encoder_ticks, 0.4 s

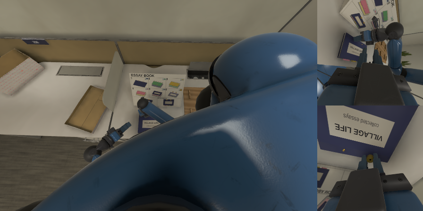R joints -21 -8 103 0 -95 -149, 363 -105 801, 0 0 -100, 17 99 0, 20. L joints 6 -31 130 62 -82 -16, 312 43 981, 29 -85 -44, -35 -53 77, 21. Torso joints 733. Base. Head -34 66. Camera 79 -33 1635, 33 -22 -92, -56 -83 0
1805,1953,3224,2049,968,351,20,2113,1701,3525,2749,1113,1868,21,733,0,0,2048,1661,2804

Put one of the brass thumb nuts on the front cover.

1807,1953,3213,2049,980,350,0,2113,1701,3525,2749,1112,1867,21,733,0,0,2048,1663,2804
